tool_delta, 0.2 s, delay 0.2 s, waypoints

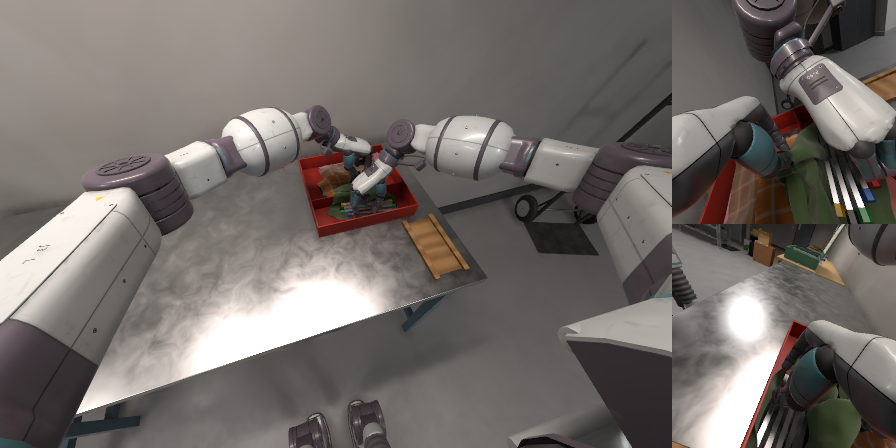R 102 619 495, 5 98 -21, -96 -1 -28, 20, tips 22 30 153, 22 86 155, 9 55 93. L 87 584 627, 18 98 -9, -92 13 -38, 0, tips 20 -48 151, 25 -66 153, 8 -56 79. Base. Head -14 54. Camera 673, 0 81 58, 100 0 0

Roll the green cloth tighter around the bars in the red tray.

R500499510500500500501t500500500i500500501m500500500 L499499500t505472488i505526488m500500500 B500500500 E501500
